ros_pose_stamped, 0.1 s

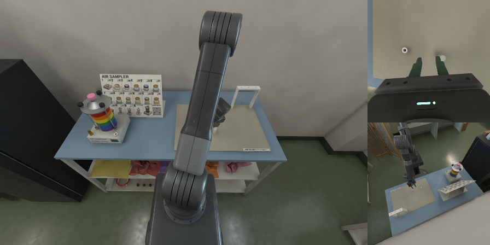R 505 -154 856, 30 8 -95, 26 -97 0, 36. Base. Head 1 49. Camera -90 0 1571, 65 1 -76, 2 -100 0
pose: {position: {x: 0.5046, y: -0.1543, z: 0.8562}, orientation: {x: -0.979, y: -0.130, z: -0.155, w: 0.021}}
gripper: {position: 0.0355}
base: {forward: 0.0000, left: 0.0000, turn_left: 0.000}
head: {pan: 0.018, tilt: 0.859}

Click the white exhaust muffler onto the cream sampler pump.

pose: {position: {x: 0.5139, y: -0.1896, z: 0.8451}, orientation: {x: -0.970, y: -0.168, z: -0.171, w: 0.031}}
head: {pan: 0.016, tilt: 0.859}
